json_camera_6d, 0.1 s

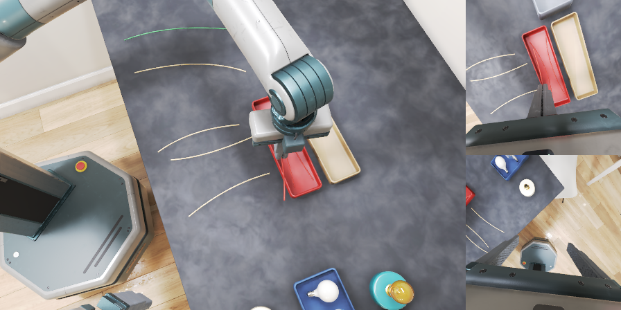R -159 257 456, 3 32 95, -50 83 -26, 128. L 99 -7 712, 3 32 95, 99 -14 1, 1. Camera 743, -4 -32 -95
{"right": {"position": [-0.159, 0.257, 0.456], "rotation": [0.864, 0.467, -0.187, -0.502, 0.826, -0.257], "gripper": 0.128}, "left": {"position": [0.099, -0.007, 0.712], "rotation": [-0.138, -0.937, 0.320, 0.990, -0.142, 0.012], "gripper": 0.001}}

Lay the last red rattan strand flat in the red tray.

{"right": {"position": [-0.159, 0.257, 0.456], "rotation": [0.864, 0.467, -0.188, -0.502, 0.826, -0.256], "gripper": 0.128}, "left": {"position": [0.114, -0.034, 0.731], "rotation": [-0.331, -0.893, 0.305, 0.943, -0.327, 0.067], "gripper": 0.000}}
